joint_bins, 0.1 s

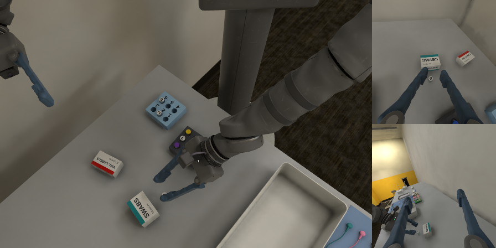R joints 131 17 120 117 53 148 154, 489 -493 363, 91 41 -7, 41 -91 -7, 124. L joints 105 -13 -141 84 150 11 150, 541 -248 82, 28 -70 -65, -93 -37 0, 34. Camera 737 -156 790, -47 -5 -88, -1 100 -5

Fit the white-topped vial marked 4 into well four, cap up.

128 128 128 128 128 128 128 255 128 128 128 128 128 128 128 71
